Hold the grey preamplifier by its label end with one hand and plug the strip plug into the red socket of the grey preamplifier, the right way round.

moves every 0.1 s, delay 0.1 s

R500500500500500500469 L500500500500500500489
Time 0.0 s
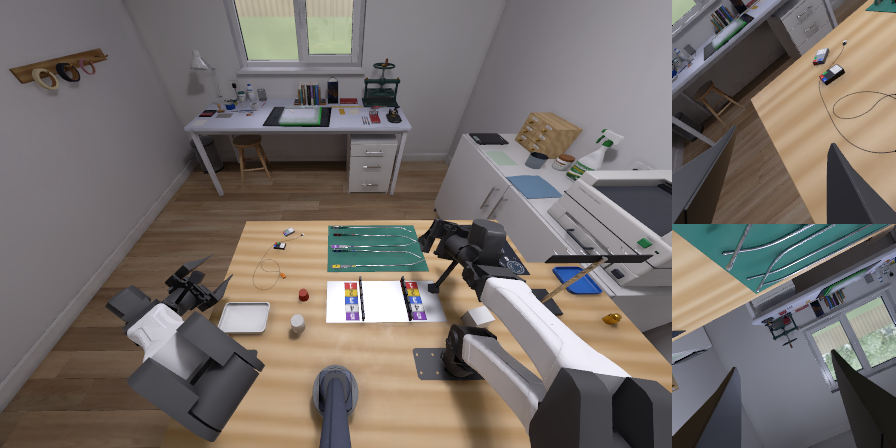C546 R574633358493537592404473504075 L420634337524536590565564458075

R495502499496500503500 L497505501495500502500
R488505498490499509500 L493512503488500506500
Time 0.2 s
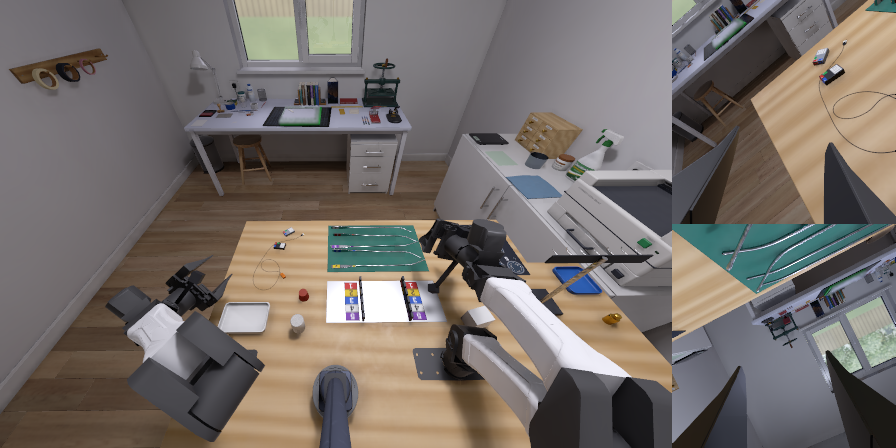C546 R574633358493537592404473503055 L420634337524536590565563458064

R480506499484499515500 L491515507482502511500
R473502502480498519500 L490514512478505515500
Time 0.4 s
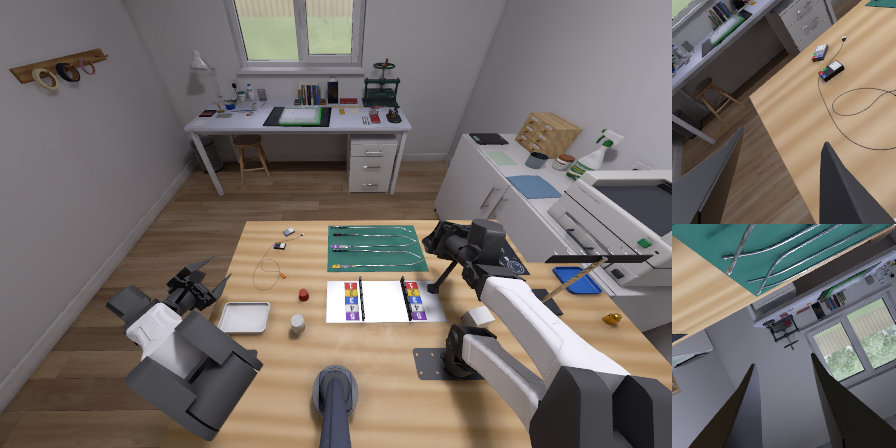C546 R573634358492539592404472504044 L420635337524538590565563457064

R468496505478498522500 L491512516477508519500
R465492507476498523500 L491511519477510520500
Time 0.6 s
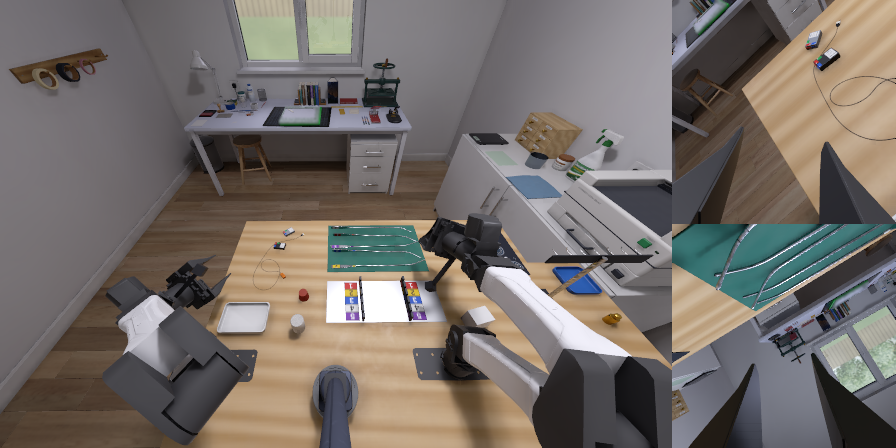C546 R570635359488547587407465506044 L419637339525548584559562447064

R464492509474499523500 L492512520477511521500
R462492509473500523500 L494512522478511522500
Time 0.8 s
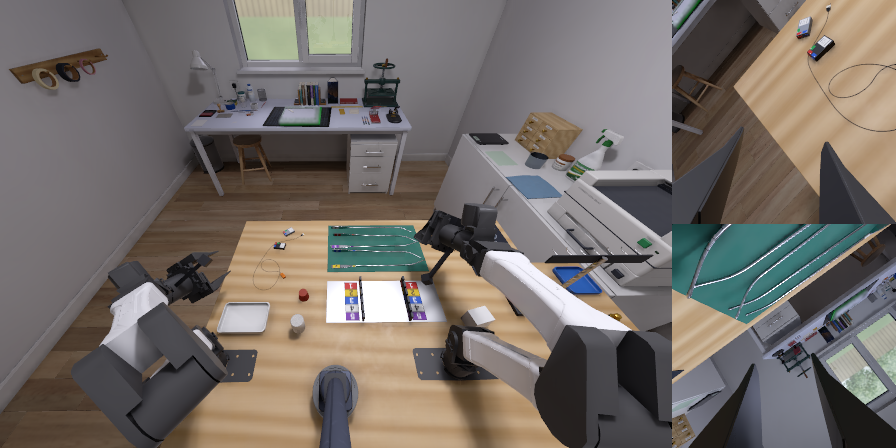C546 R567633361484552584409459508044 L419637342525555579552562441064

R461493509471501522500 L496513522479512523500
R460494507470502521500 L497512522480513524500
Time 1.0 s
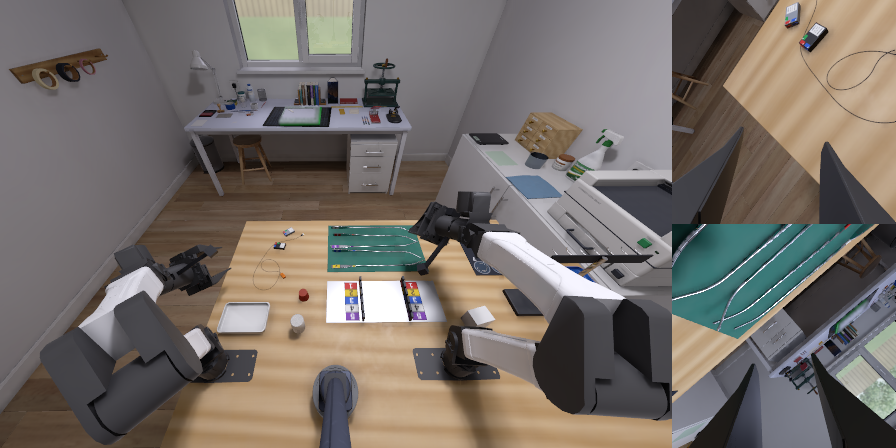C546 R561631364477560577415450514044 L419638347525567570539559430064

R459495507469503520500 L497512521481513525500
R459497505468504519500 L499513521482513525500
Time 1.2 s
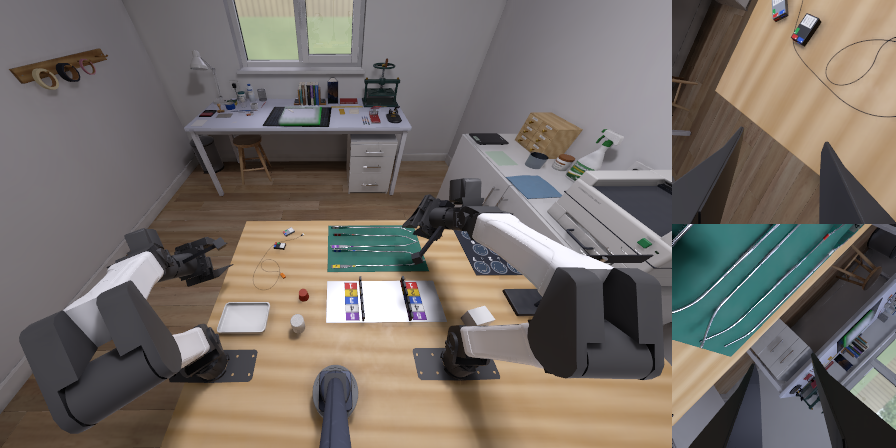C546 R558630367473565571418446518044 L420638350524572565531558424064

R460499504468505518500 L500513520483514526500
R460500503467506517500 L501513520484514526500
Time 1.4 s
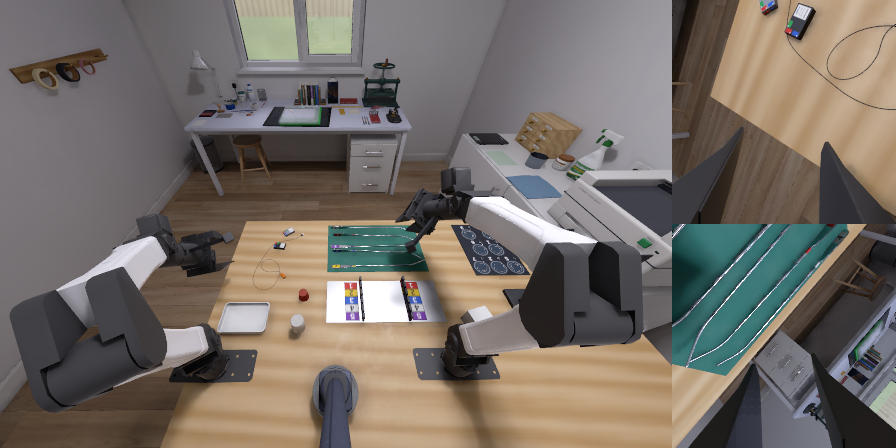C546 R551628370467572562424441527044 L421640355519580556516554417064

R460501502467507515500 L502512520486514527500
R460502501467507514500 L503510521487514527500
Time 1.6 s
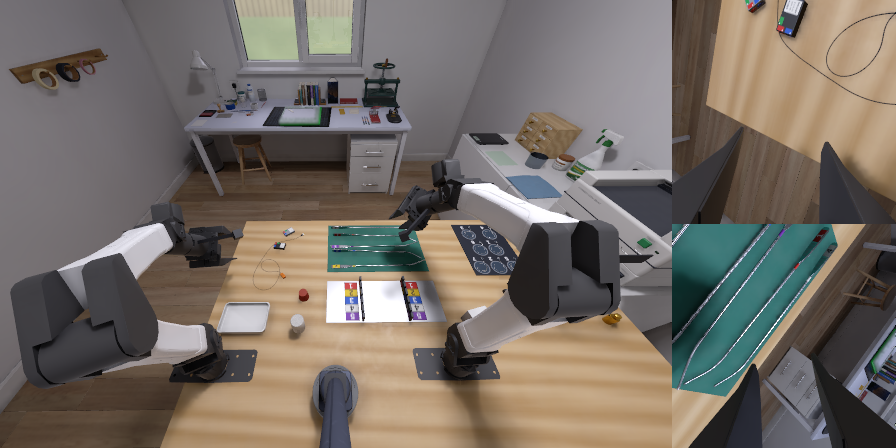C546 R546628373463576553428440536044 L422641358515585550504550413064

R460504500467508512500 L504509521488515527500
R461506499466508511500 L505508522489515527500
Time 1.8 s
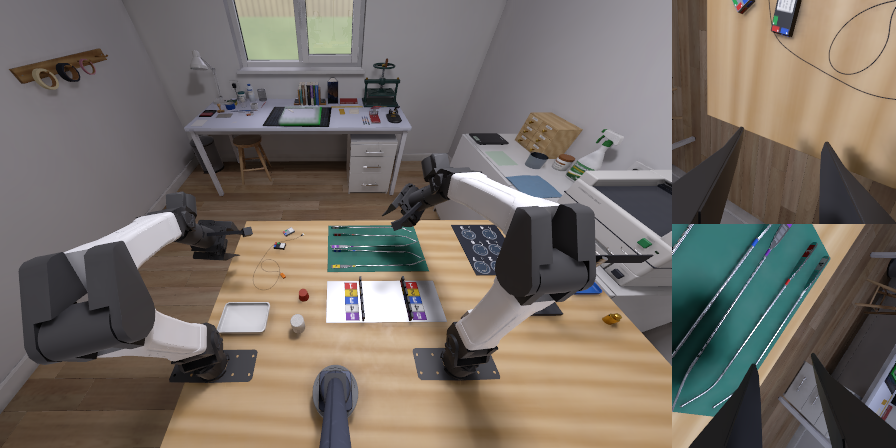C546 R540628375460580544433442545044 L424642362509589545491546412064

R461507498466509509500 L507508522490515527500
R461508498466509508500 L510508522491516528500
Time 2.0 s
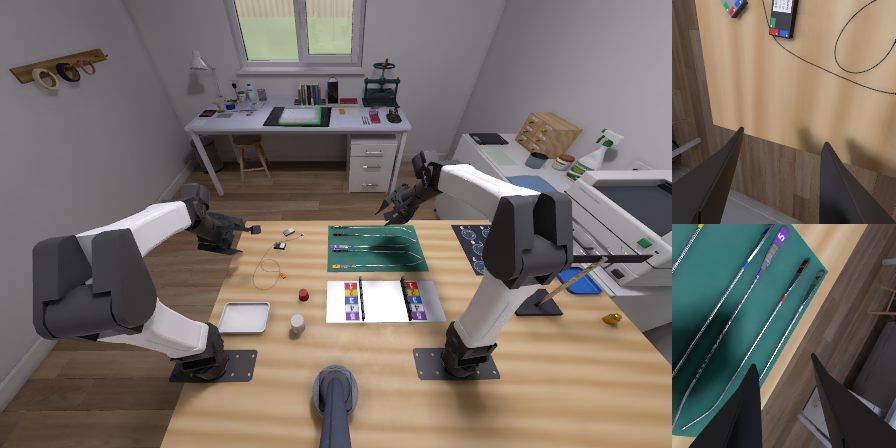C546 R535628376458584535437445555044 L426642366502591542480541411064

R461510496465510506500 L513507521491516528500
R462511496465510505500 L515506521492516528500
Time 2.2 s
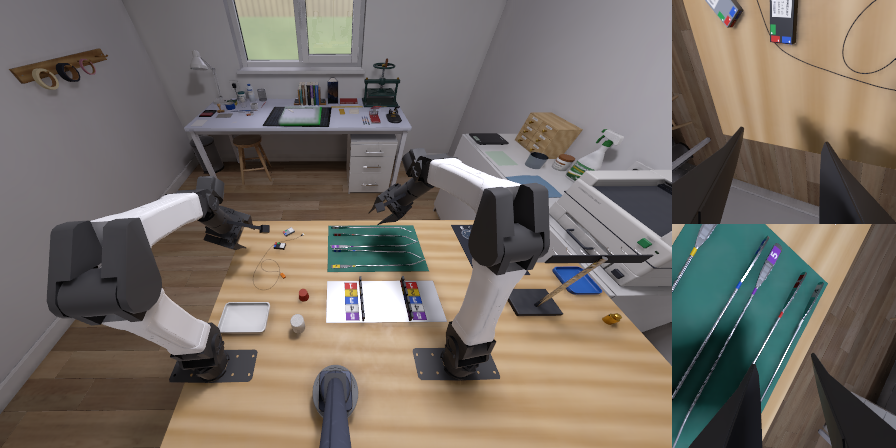C546 R531629377456585528439449561044 L428643369497592540471537412064

R462514494465511503500 L516505521493516528500
R463517491465511502500 L518505521495516528500
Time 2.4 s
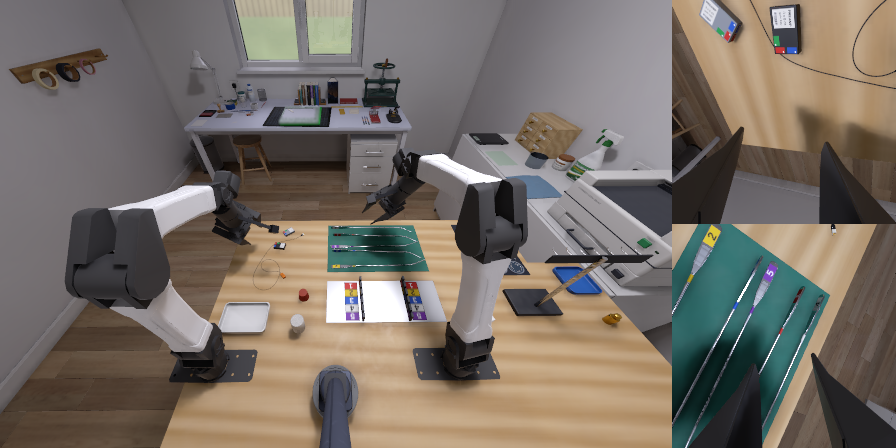C546 R524630379455588516444458571044 L433644374488592538457530415064

R464519489466511501500 L521505520496516528500
R465520489467510500500 L524506519497516528500
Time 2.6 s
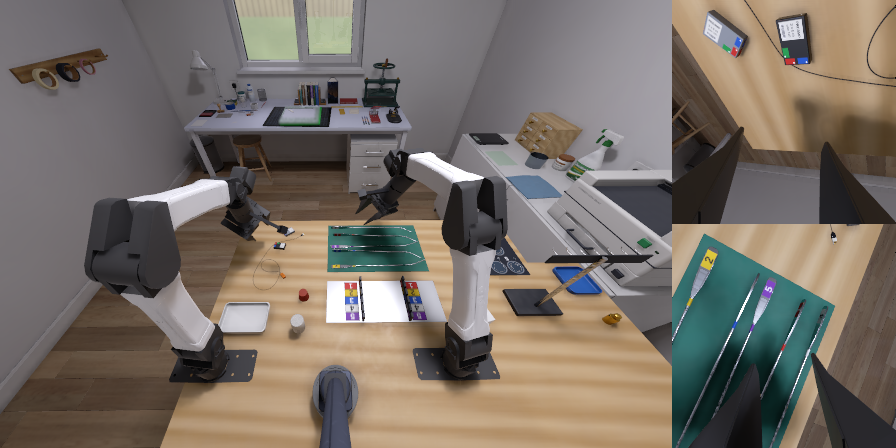C546 R520632380454589508446465577044 L436644376483591538450525417064

R466519490470510499500 L526506518497516527500
R468519491473509498500 L527506517498515525500
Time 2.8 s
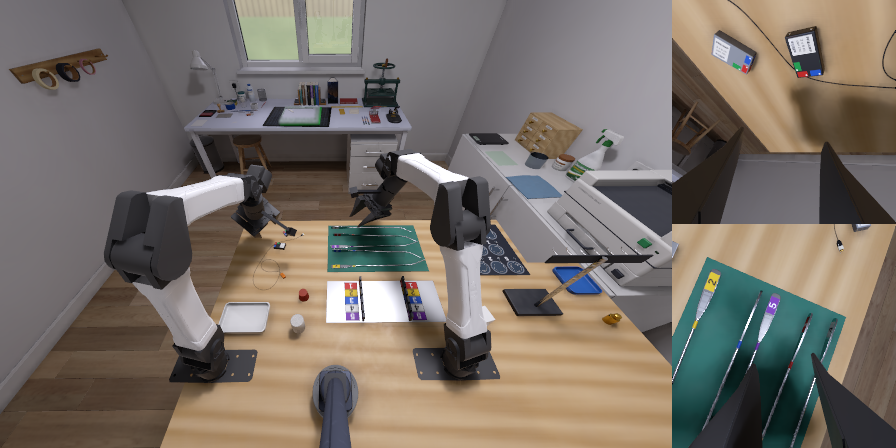C546 R515635379454589498449475582044 L441645380476589539441519422064

R471518490476508498500 L528506519500514522500
R475518490479506498500 L528505522503512519500
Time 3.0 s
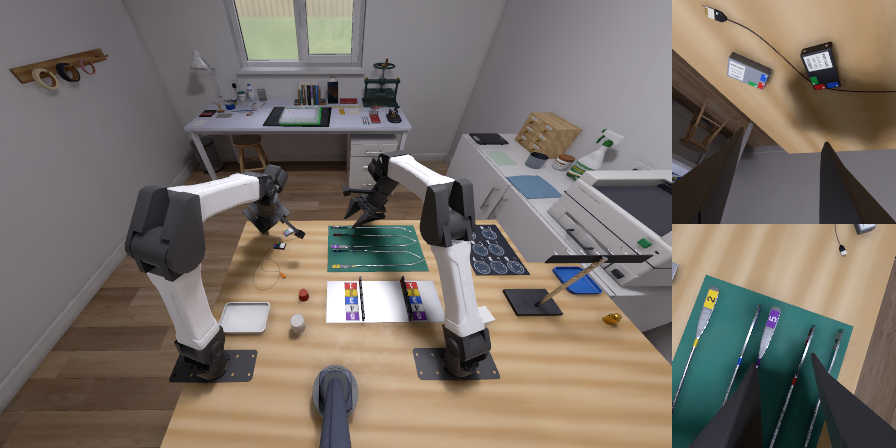C546 R511638379455589491452484586044 L447645383470586542433512427064

R480516492483505498500 L526506522504511515500
R484515495 L524507520504509513500
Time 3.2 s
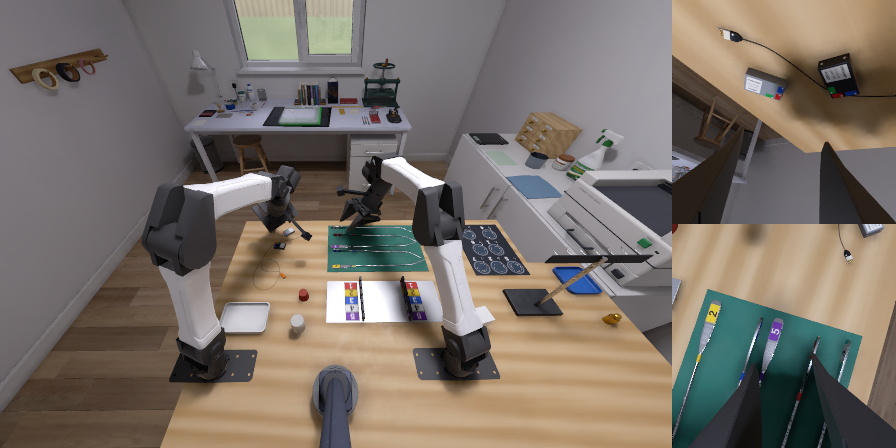C546 R507640378455588484454492588044 L452646385467583544427507432064

R489512496 L519509516504507510500
R492509497 L513510513503505507500
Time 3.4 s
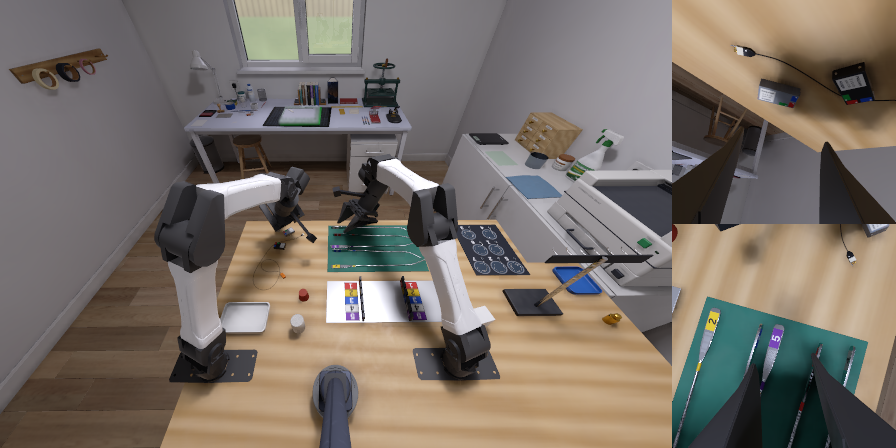C546 R504642378456588480455498589044 L457648387464580547423503436064

L508509511502504505500
R495504498495501500500
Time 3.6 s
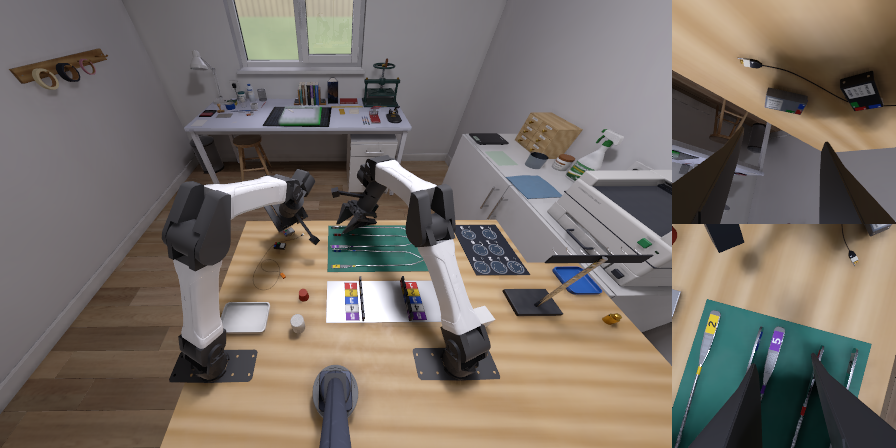C546 R504643378456587479456499590044 L459649388463579549422501438064

hold
hold
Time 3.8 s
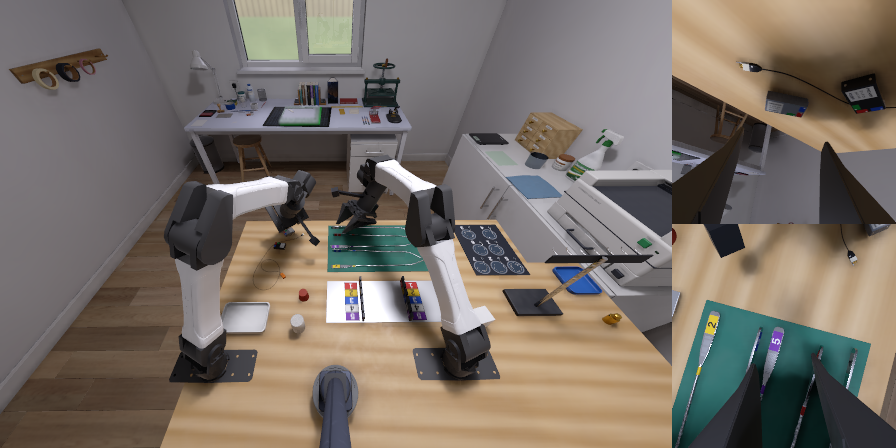C546 R504643378456587479456500590044 L459650388462579549421500439064

L503502510
L501506517502502500500
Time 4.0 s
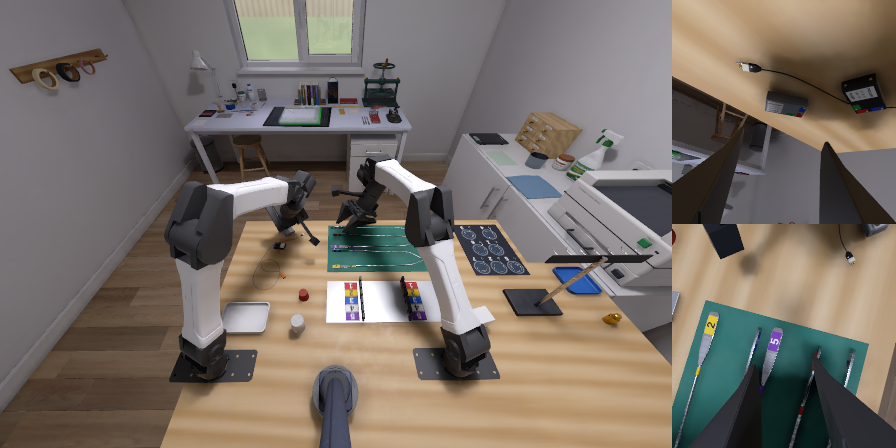C546 R504642378456587479456499590044 L459650388462579549421500439064

L498511524502503498500
L494520524501502498500
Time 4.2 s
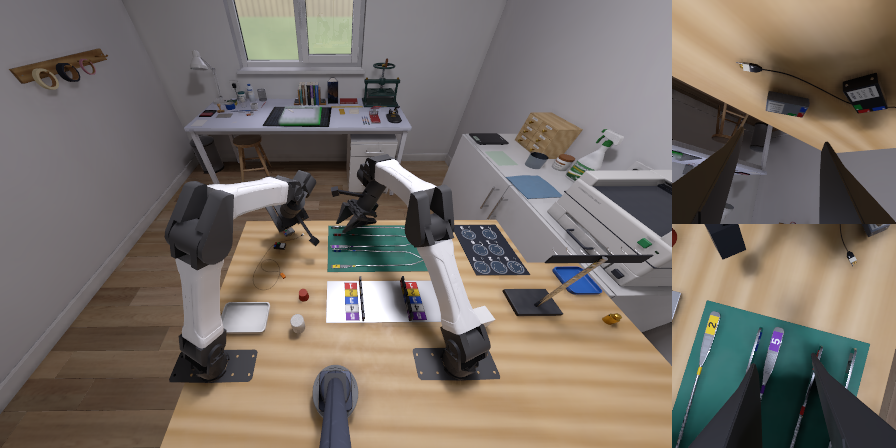C546 R504642378456587479456500590044 L459650388462579549421500439064

L491528520499501499500
R496506497 L490531514
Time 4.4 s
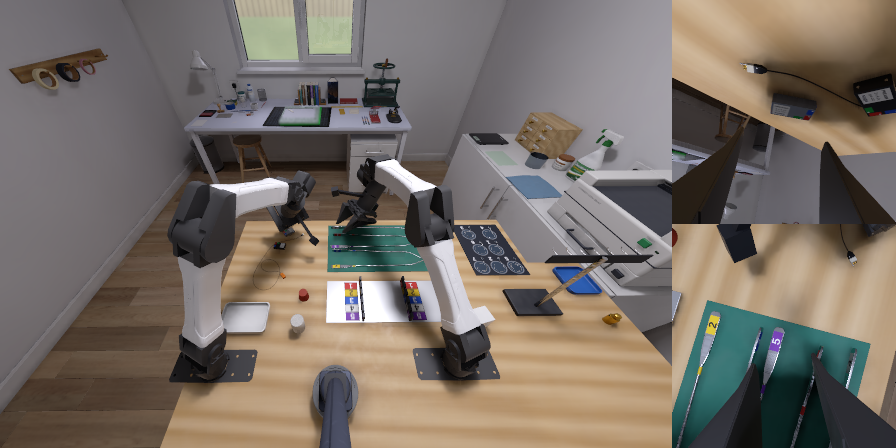C546 R504642378456587479456500590044 L457652391463578550420500439064

L494531508
L498530503498501499500
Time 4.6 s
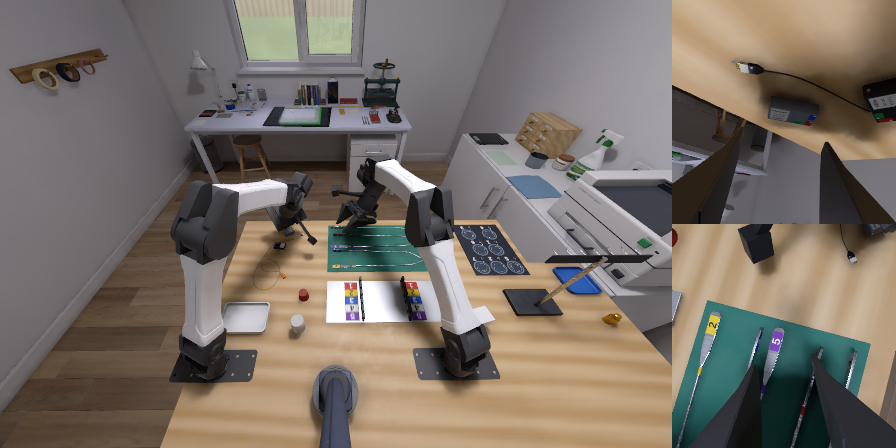C546 R504642378456587479456500590044 L456654393462578549421500439064

L498530499497501500500
L498529497496501500500
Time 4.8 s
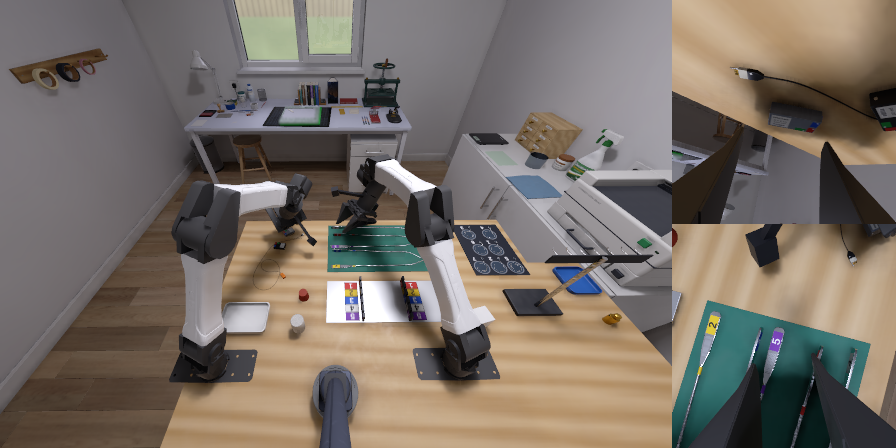C546 R504642378456587479456500590044 L455656394462578550421501439064

L497526496495501500500
L497522496
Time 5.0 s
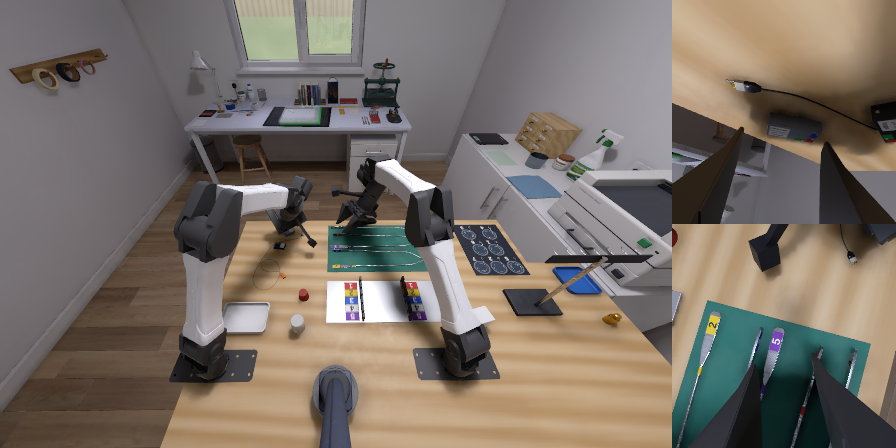C546 R504642378456587479456500590044 L455659394462578549421500439064

hold
hold
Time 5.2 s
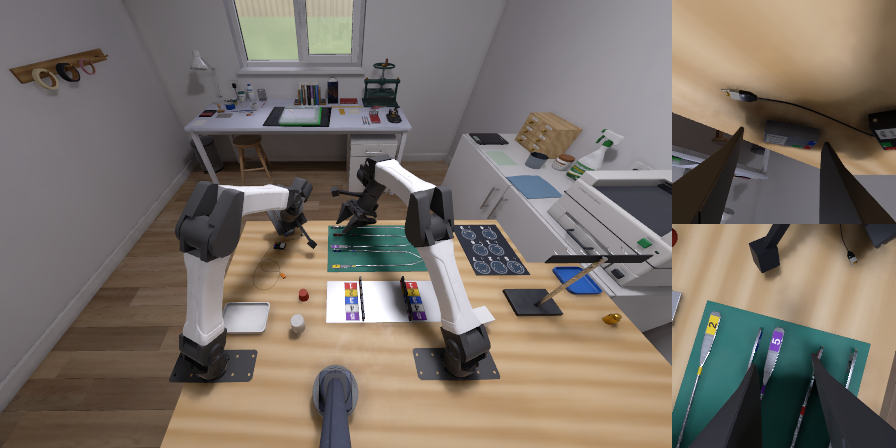C546 R504642378456587479456500590044 L455660394462579549421500439064

hold
L497516497497500500494
L496517497
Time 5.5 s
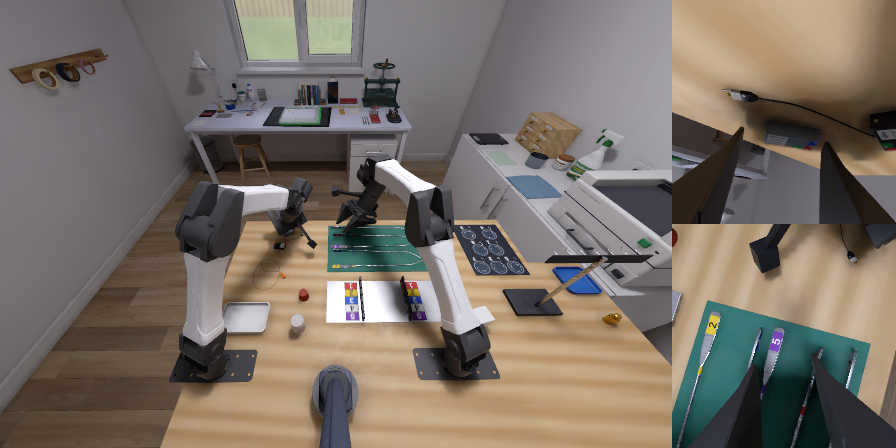C546 R504642378456587479456500590044 L456660394463579549421500439064

hold
L496517496497500501494
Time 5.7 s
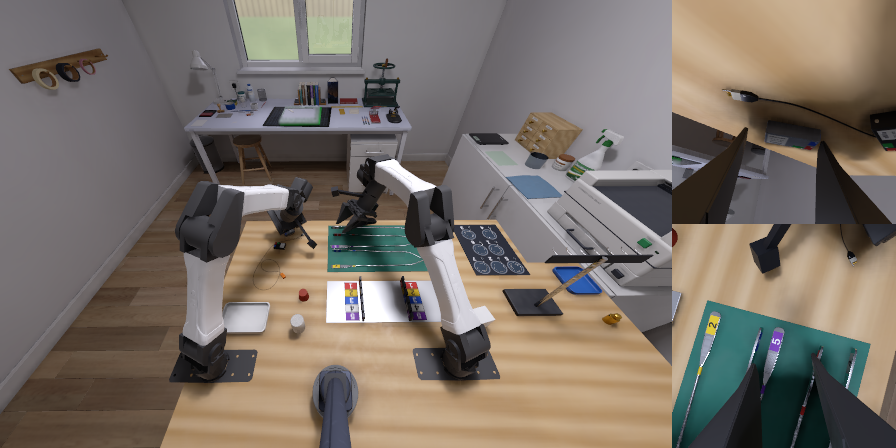C546 R504642378456587479456500590044 L456660394463579549421500439058

hold
L496516497497501501494
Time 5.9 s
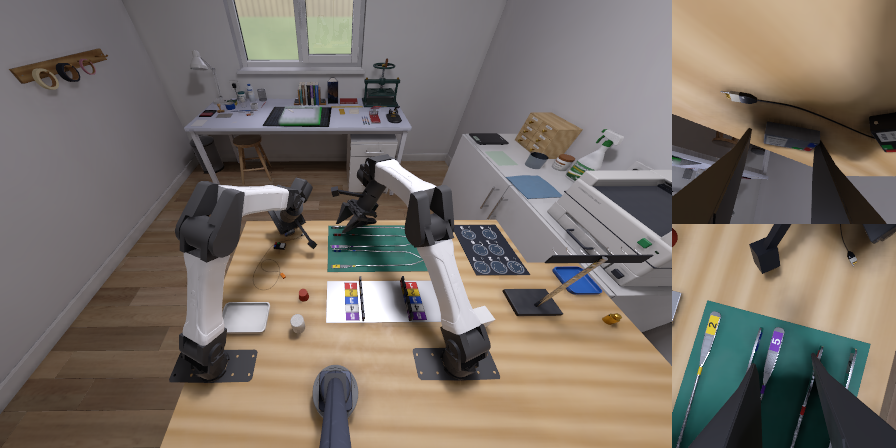C546 R504642378456587479456500590044 L455660394463579549421500439052

hold
L496515497497500500494
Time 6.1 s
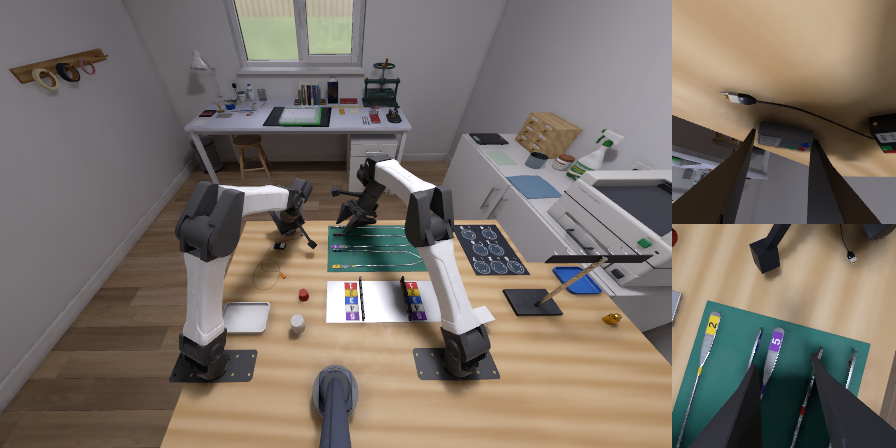C546 R504642378456587479456500590044 L455661394463579549421500439046

hold
L496515497497500500494
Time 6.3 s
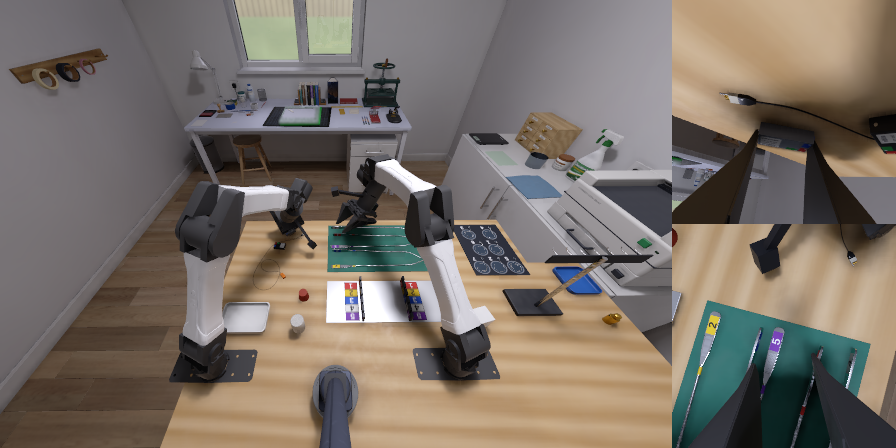C546 R504642378456587479456500590044 L455661394463579549420500439041

hold
hold
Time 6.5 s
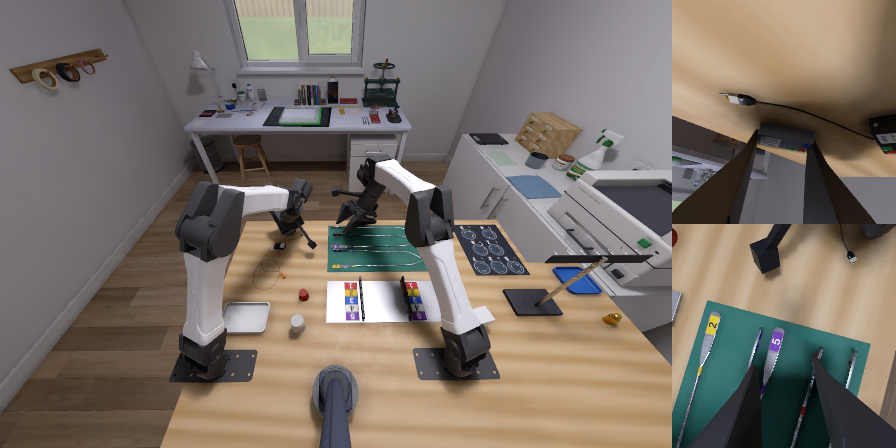C546 R504642378456587479456500590044 L455661394463579549420500439040

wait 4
L499502495497501500500
L503480493497503500500
L511464489499505498500
L521452484503508497500
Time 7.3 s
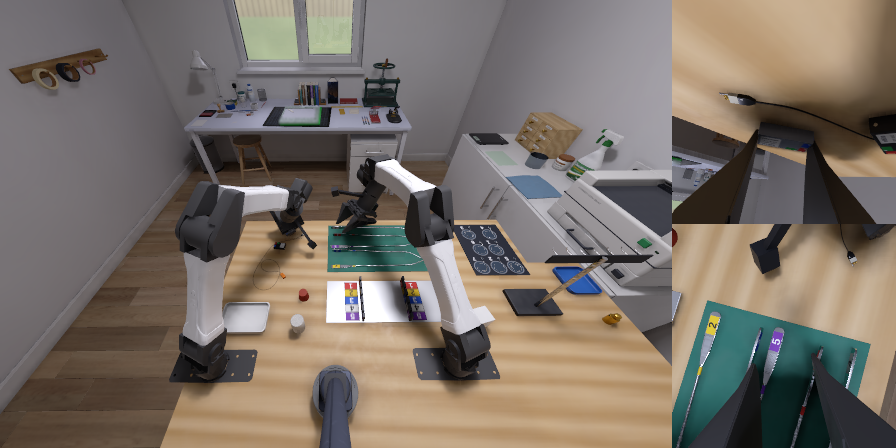C546 R504642378456587479456500590044 L455661394463579549420500439040

L530448478507511495500
L539454468510515494500
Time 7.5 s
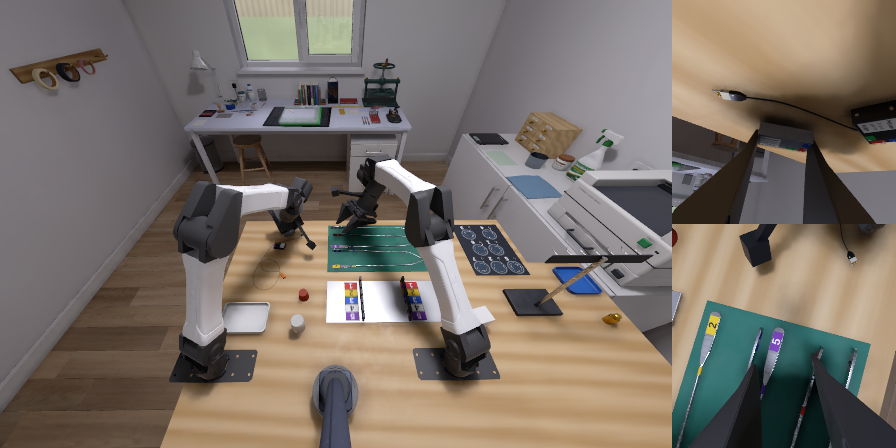C546 R504642378456587479456500590044 L456659391463580547420498440040

L537473457507516495500
L529498454503515497500
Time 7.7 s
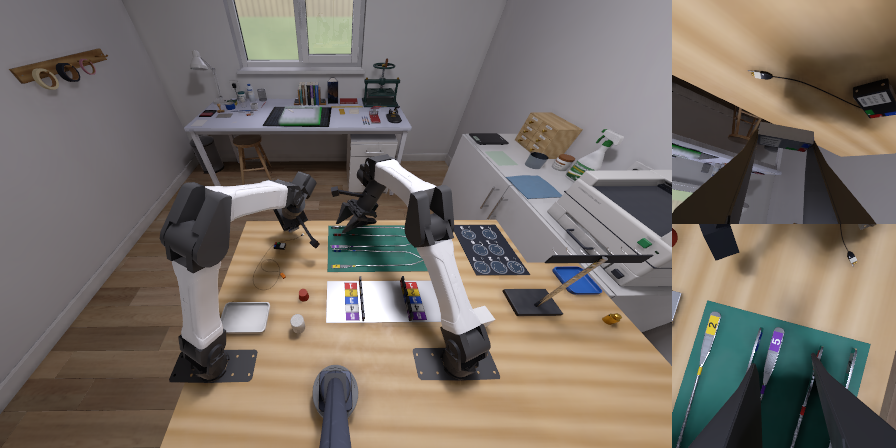C546 R504642378456587479456500590044 L463648387470577556415505447040

L521515459501513498500
L514521467501510498500
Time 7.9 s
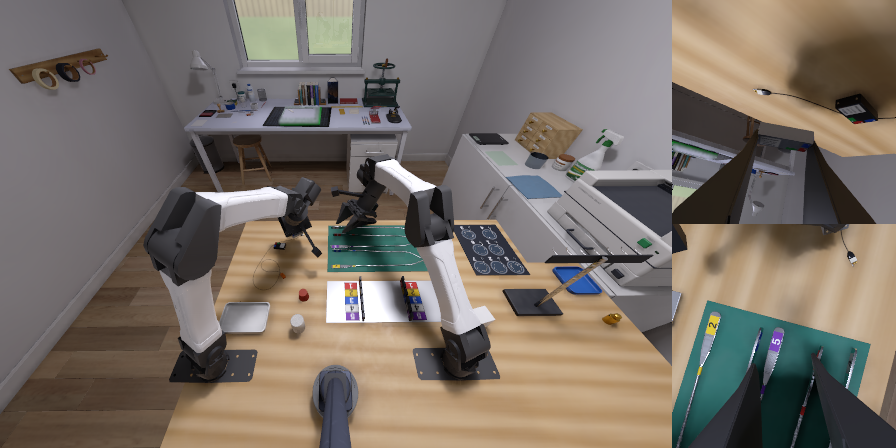C546 R504642378456587479456500590044 L466649379474578557412505453040

L509524474500508499500
L505528480499506500500
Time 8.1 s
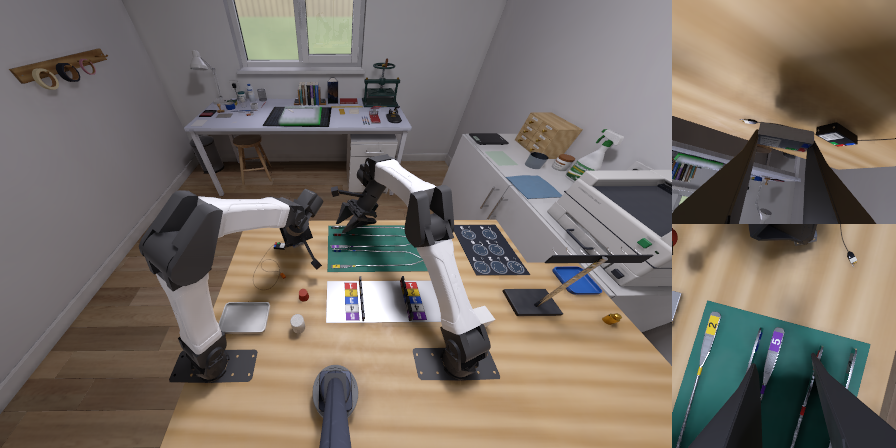C546 R504642378456587479456500590044 L467654374474579556410502456040

L503527486498505500500
L501523490498504500500
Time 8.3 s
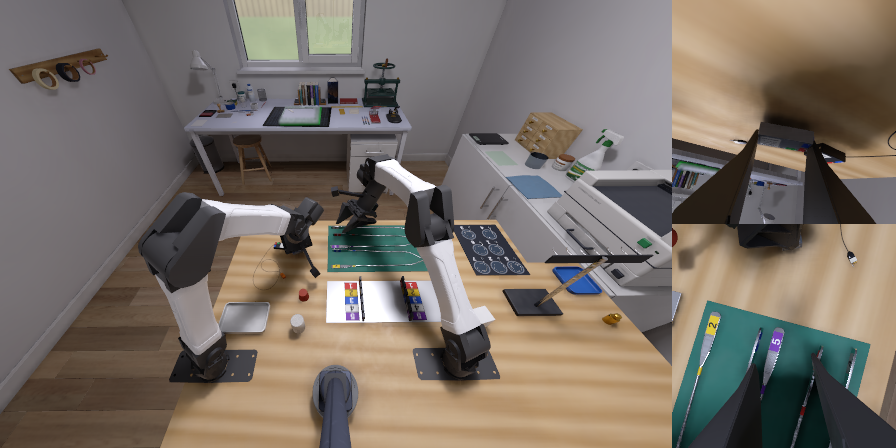C546 R504642378456587479456500590044 L467659369475579555409500459040

L501517493498503500500
hold
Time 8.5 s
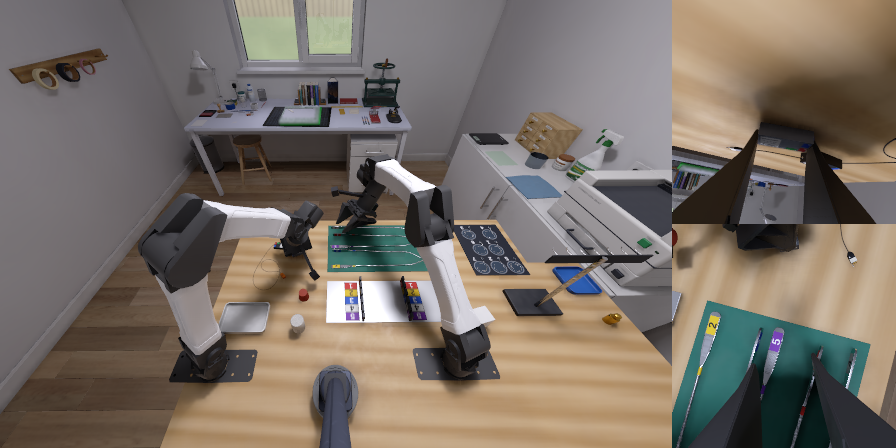C546 R504642378456587479456500590044 L466660369475579555409499459040

hold
hold
L501516493497502500512
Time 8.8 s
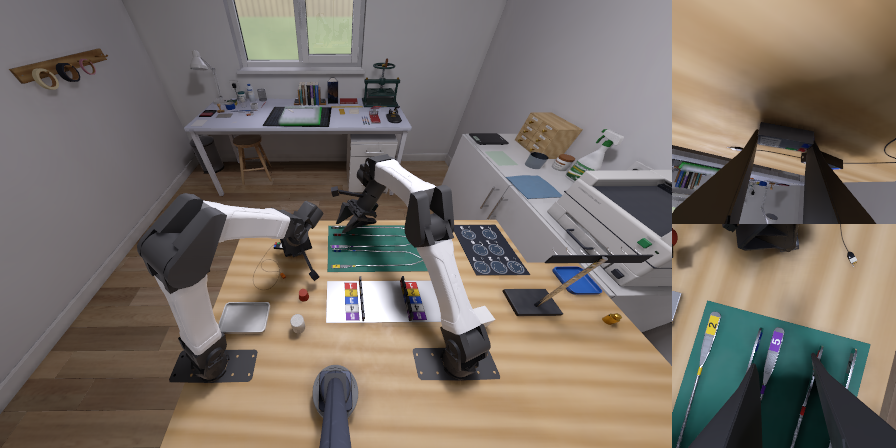C546 R504642378456587479456500590044 L466661369475579556408499460040

hold
hold
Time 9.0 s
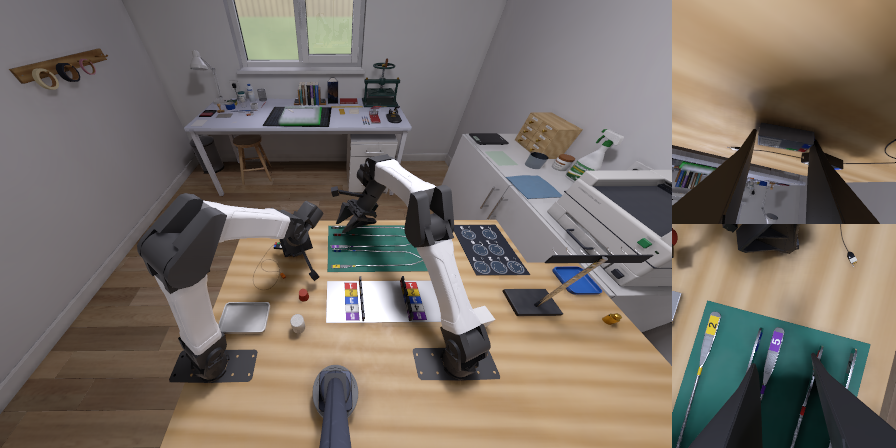C546 R504642378456587479456500590044 L466661369475579556408500460052

hold
L501504492495505500500
L502484490492511499500
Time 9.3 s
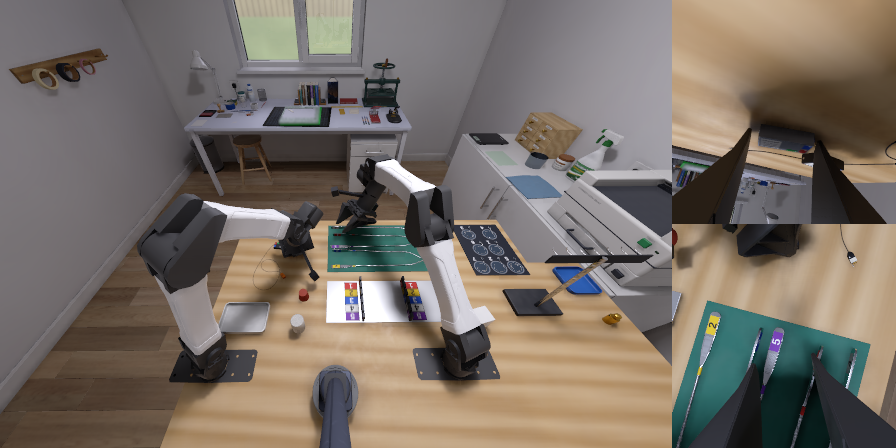C546 R504642378456587479456500590044 L466661369475579556408500460052

L504470490490518498500
L507461492488524497500
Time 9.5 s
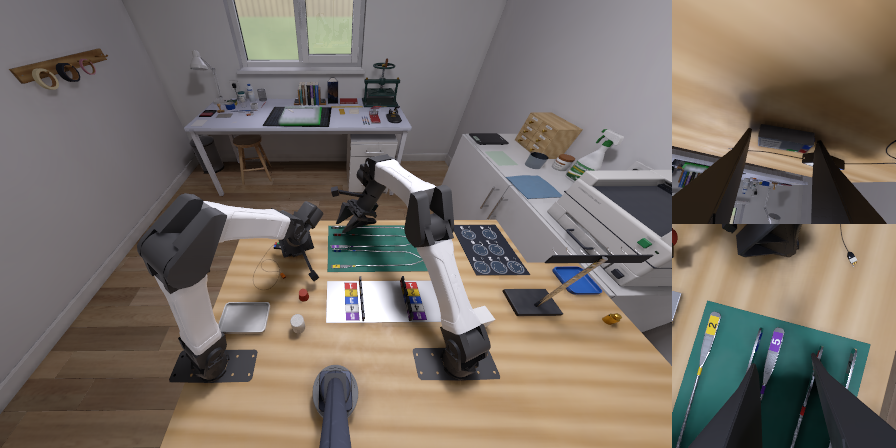C546 R504642378456587479456500590044 L466661369476580556407499462052

L510456501491528495500
L512456513496529492500
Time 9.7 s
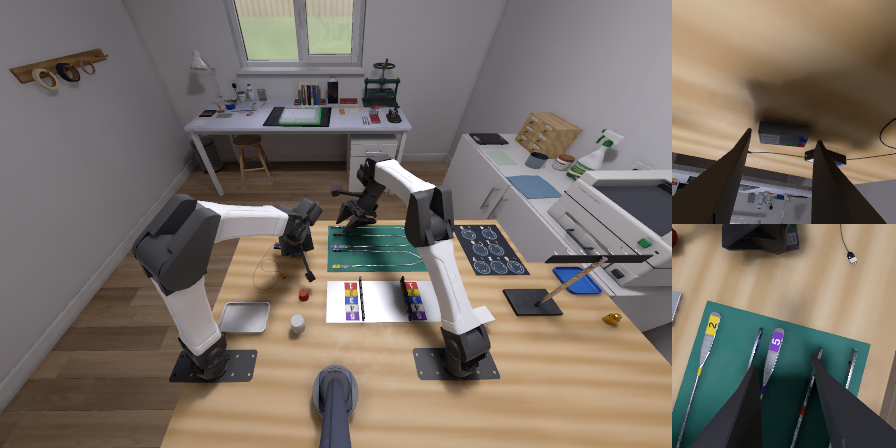C546 R504642378456587479456500590044 L467657367482583552404497472052

L510464516498531492500
L507472514499532493500
